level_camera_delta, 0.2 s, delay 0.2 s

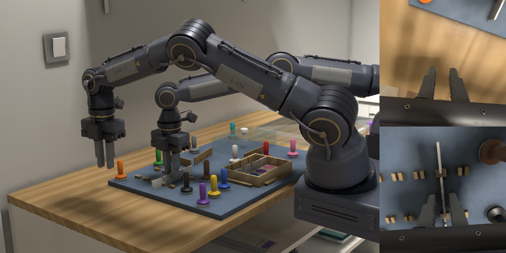R -70 531 1515, 1 100 0, 75 0 -66, 20. L -240 465 1419, 0 100 0, 88 0 -48, 20. Base. Camera 575, -1 25 97, 100 4 0

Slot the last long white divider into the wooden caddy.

R499504500500500500500 L500500500
